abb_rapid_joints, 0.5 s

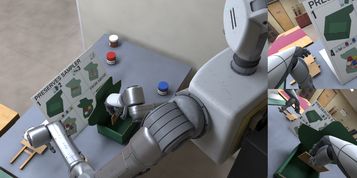R joints 21 -1 -60 87 -14 -77 46, 519 104 145, 5 -13 -99, 94 35 0, 0, tips 17 43 134, 26 57 136, 6 59 135, -11 47 60. L joints 14 30 -12 75 29 -49 28, 643 430 81, -1 -22 -98, -96 -26 6, 104, tips 7 27 126, 25 -129 125, 7 -129 125, -11 -130 121. Torso joints 930. Base. Camera -226 613 1354, 50 -42 -76, -64 -77 0
T_ROB_R: MoveAbsJ [21.4,-0.6,-59.7,87.5,-13.9,-76.6,45.6], vmax, fine, tool0;
T_ROB_R: g_MoveTo 0.0;
T_ROB_R: Set_thumb [17.3,43.2,134.4];
T_ROB_R: Set_index [26.3,57.4,135.6];
T_ROB_R: Set_middle [6.4,58.7,134.7];
T_ROB_R: Set_ring [-10.7,47.0,60.1];
T_ROB_L: MoveAbsJ [14.4,29.9,-12.4,74.5,28.6,-48.9,27.6], vmax, fine, tool0;
T_ROB_L: g_MoveTo 103.7;
T_ROB_L: Set_thumb [6.7,27.2,125.5];
T_ROB_L: Set_index [25.0,-128.7,124.6];
T_ROB_L: Set_middle [6.8,-128.5,125.3];
T_ROB_L: Set_ring [-11.1,-129.5,120.9];
Set_torso [929.6];
Set_base [0.0,0.0,0.0];

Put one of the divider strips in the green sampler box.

T_ROB_R: MoveAbsJ [21.3,-0.6,-59.8,87.6,-14.1,-76.8,45.6], vmax, fine, tool0;
T_ROB_R: Set_thumb [16.3,55.2,130.4];
T_ROB_R: Set_index [23.7,49.9,133.3];
T_ROB_R: Set_middle [6.3,54.9,133.0];
T_ROB_R: Set_ring [-10.7,47.1,60.2];
T_ROB_L: MoveAbsJ [25.3,24.3,-14.2,53.7,12.7,-41.8,33.7], vmax, fine, tool0;
T_ROB_L: Set_thumb [6.7,26.9,124.8];
T_ROB_L: Set_index [24.9,-128.2,124.6];
T_ROB_L: Set_middle [6.7,-128.9,125.2];
T_ROB_L: Set_ring [-11.1,-128.9,121.2];
